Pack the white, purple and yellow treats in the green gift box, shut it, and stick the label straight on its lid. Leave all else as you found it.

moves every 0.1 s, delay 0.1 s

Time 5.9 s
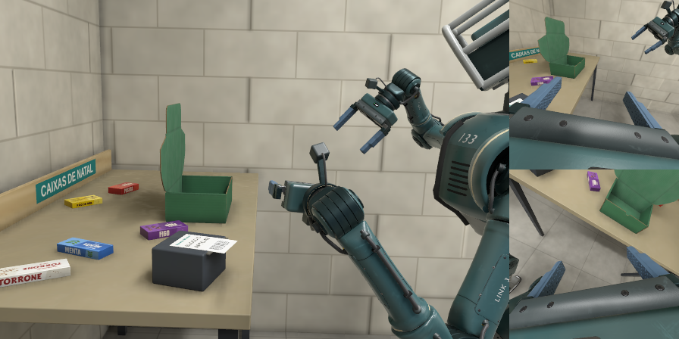C510 R566535572432574498451457575110e641533624 L524547471486507599598512514110e580601416

hold
R500498500 L500498500
R500492500e500492500 L500492500e500492500
R500484500e501483500 L500484500e500483500
R500477500e499478500 L500477500e499478500
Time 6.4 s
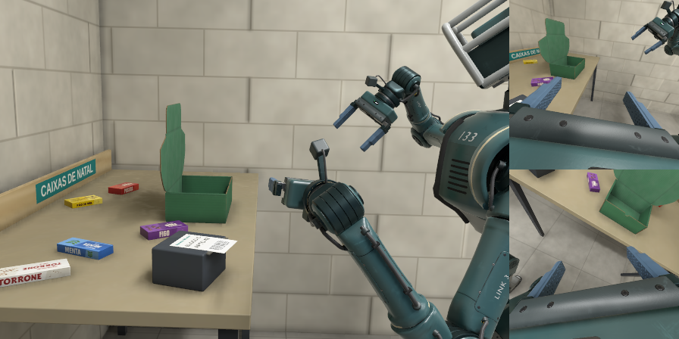C510 R565534572432574498451457575110e641532625 L523546471486507599598512514110e580600416

R500473500e494478500 L500474500e496477499
R500476500e496480500 L500476500e497478499
R500481500e500481500 L500480500e500480500
R500481500e501480500 L500481500e501480500
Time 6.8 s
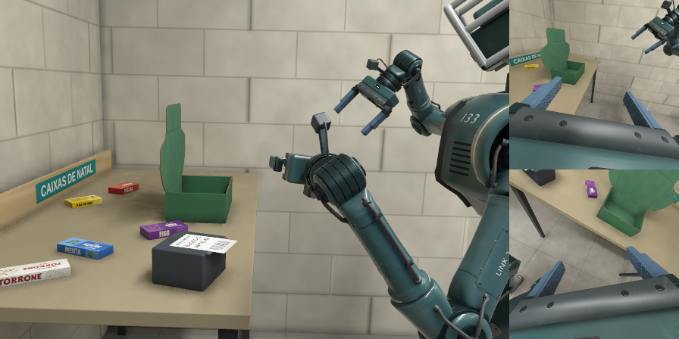C510 R566522572432574498451457575110e640522624 L523534471486507599598512514110e579590416

R500479500e500479500 L500480500e501480500
R500480500e501479500 L500481500e501480500
R500482500e502480500 L500482500e502481501
R500487500e506481500 L500486500e505483502
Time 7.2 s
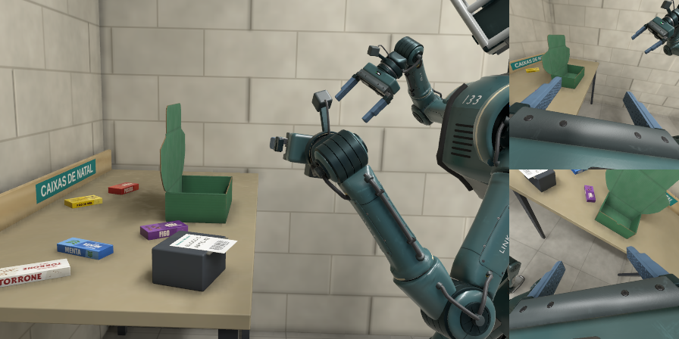C510 R566513572432574498451457575110e640514624 L524525471486507599598512513110e579581416

R500494500e505488500 Le504490501
hold
hold
hold
